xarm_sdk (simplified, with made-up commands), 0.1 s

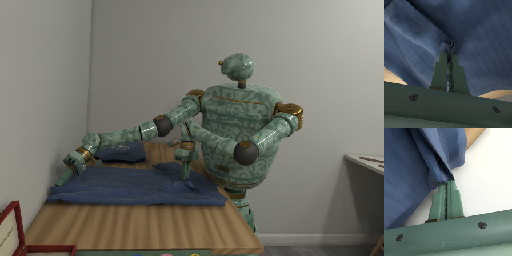R 755 -371 848, 77 9 -64, 52 49 70, 2. L 350 -83 864, 12 12 -99, -99 8 -11, 5. Base. Camera 1368 589 1319, -82 -54 -19, -56 82 11
right.set_servo_cartesian([755.1, -371.1, 848.2, 132.3, 19.2, 113.6])
right.set_gripper_position(14)
left.set_servo_cartesian([350.1, -83.1, 864.1, -173.7, 7.2, -93.8])
left.set_gripper_position(35)
base.move(0.0, 0.0, 0.0)

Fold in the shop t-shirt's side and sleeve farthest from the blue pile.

right.set_servo_cartesian([752.3, -374.6, 846.9, 132.3, 19.2, 113.6])
right.set_gripper_position(0)
left.set_servo_cartesian([346.6, -85.5, 853.7, -173.1, 8.2, -94.5])
left.set_gripper_position(52)
base.move(0.1, 0.1, 0.0)
